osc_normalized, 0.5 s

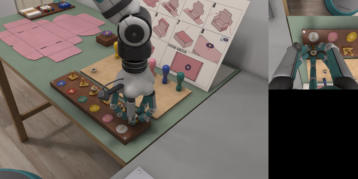R 528 -313 46, 0 0 -100, 65 76 0, 28, tips 0 -22 147, 22 -7 146, 13 18 147, -13 18 147, -21 -7 147. Camera 248 -753 527, 43 67 -61, 85 -53 1

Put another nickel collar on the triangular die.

[0.212, 0.166, 0.197, 0.000, -0.001, -0.050, 0.63, 0.000, 0.000, 0.000, 0.000, 0.000, 0.000, 0.000, 0.000, 0.000, 0.000, 0.000, 0.000, 0.000, 0.000, 0.000]
